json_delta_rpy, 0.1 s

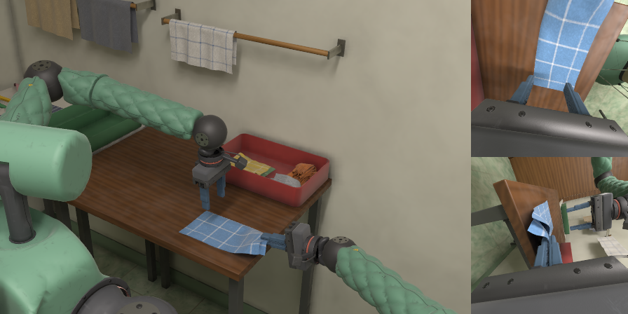R 627 -161 45, 0 98 -20, 0 20 98, 2. L 644 21 91, 7 0 -100, -100 0 -7, 59. Camera -357 -710 903, 73 48 -48, 56 -83 2

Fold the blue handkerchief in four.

{"right": {"position": {"x": -0.1, "y": 2.0, "z": 7.8}, "rotation": {"roll": -2.2, "pitch": 0.0, "yaw": 0.0}, "grip": 0.03}, "left": {"position": {"x": 0.3, "y": 15.6, "z": 6.2}, "rotation": {"roll": -0.1, "pitch": -0.9, "yaw": 0.0}, "grip": 0.48}}
